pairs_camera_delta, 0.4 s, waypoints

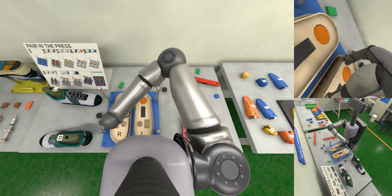R -103 67 574, 24 40 88, 2 -91 41, 76, tips 13 -6 105, 20 81 107, 6 85 106, -8 34 55. Base. Head 0 66. Camera 1443, 0 -41 -91

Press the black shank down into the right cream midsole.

position x=-46 y=+7 z=+13 rotation rx=+0.0 ry=-12.4 rz=+4.2 grip=+1 thumb thumb_x=+0 thumb_y=+1 thumb_z=+0 index index_x=+0 index_y=+4 index_z=-2 middle middle_x=+0 middle_y=+0 middle_z=+0 ring ring_x=+0 ring_y=+0 ring_z=+0 | base forward=+0 left=+0 turn_left=+0.0 | head pan=+0.1 tilt=-0.1
